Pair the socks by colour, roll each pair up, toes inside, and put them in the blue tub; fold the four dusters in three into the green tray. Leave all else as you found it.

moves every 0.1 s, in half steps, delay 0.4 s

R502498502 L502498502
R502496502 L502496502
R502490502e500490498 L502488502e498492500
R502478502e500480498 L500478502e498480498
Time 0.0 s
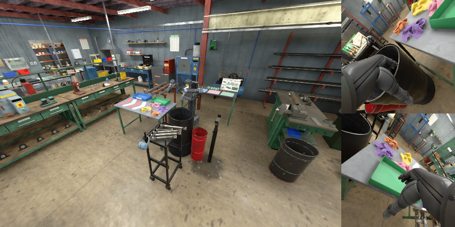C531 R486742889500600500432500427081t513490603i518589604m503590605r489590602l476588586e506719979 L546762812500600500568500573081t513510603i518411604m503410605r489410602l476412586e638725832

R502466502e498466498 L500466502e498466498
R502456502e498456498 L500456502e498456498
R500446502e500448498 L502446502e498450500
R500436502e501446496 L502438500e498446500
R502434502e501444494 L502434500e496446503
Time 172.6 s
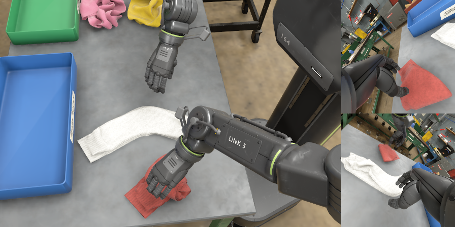C558 R506679383500600500458500409040t513513604i517566605m504566606r490566602l477568592e513611475 L507685316496600497580504560049t513492604i518430605m504430605r490429602l477428592e573603284

L518546513490512520500e485548508
L504548502494506513500e483542512
L497546496496502509500
L496532496
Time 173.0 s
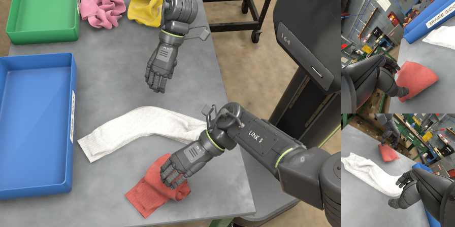C558 R506679383500600500458500409040t513513604i517566605m504566606r490566602l477568592e513611475 L514688322478597487585525546050t513492604i518430605m504430605r490429602l477427592e573607283

L499518497498500504500
hold
hold
hold
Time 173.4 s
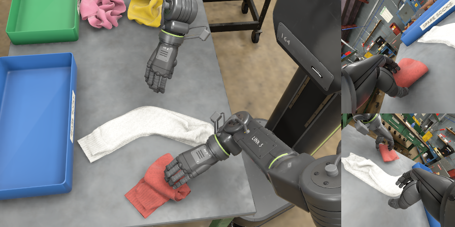C558 R506679383500600500458500409040t513513604i517566605m504566606r490566602l477568592e513611475 L515695323468593484584536540050t513492604i518430605m504430605r490429602l477427592e570615285

L501500498502500501500t500497500i500502500m500502500r500502500l500502500
Lt500494500i500505500m500505500r500505500l500505500
L500502496i500505500m500505500r500505500l500505500
Lt500495500i500505500m500505500r500505500l500505500
L499502497t500496500i500505500m500505500r500505500l500505500
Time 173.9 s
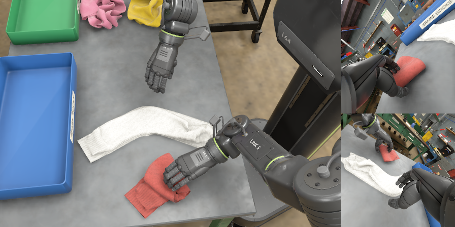C558 R506679383500600500458500409040t513513604i517566605m504566606r490566602l477568592e512610475 L515698323467593484584537540050t513492604i518430605m504430605r490429602l477427592e569617285

L500502500t500496500i500505500m500506500r500505500l500505500
L500502500t500496500i500505500m500506500r500505500l500505500
L501502498t500496500i500505500m500506500r500505500l500505500
L501502498t500496500i500505500m500506500r500505500l500505500
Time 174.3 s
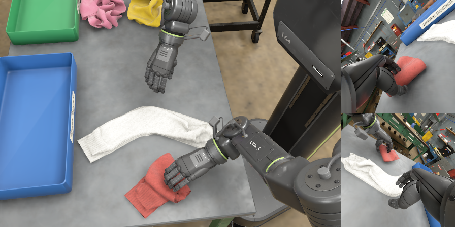C558 R506679383500600500458500409040t513513604i517566605m504566606r490566602l477568592e512610475 L515698323466593484584537540039t513486604i518435605m504434606r490434602l477433592e570617285

L501504498t500496500i500506500m500506499r500505500l500505500
L500504500t499496500i500506500m500507499r500505500l500505500
L498504499t499496500i500506500m500507499r500505500l500505500
Lt500495500i500507500r500505500l500505500
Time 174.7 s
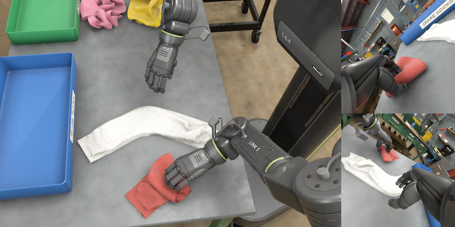C558 R506679383500600500458500409040t513513604i517566605m504566606r490566602l477568592e512610475 L514698322466593484584537540029t513482604i518440605m504440606r490440602l477439592e570618285

L499504497t500495500i500508499m500506499r500505500l500505500
Lt500494500i500509499m500502499r500505500l500505500
L499506497t500493500i500505499r500505500l500505500
L499508497500500500500t500494498i499506498m500503499r500506500l500504500
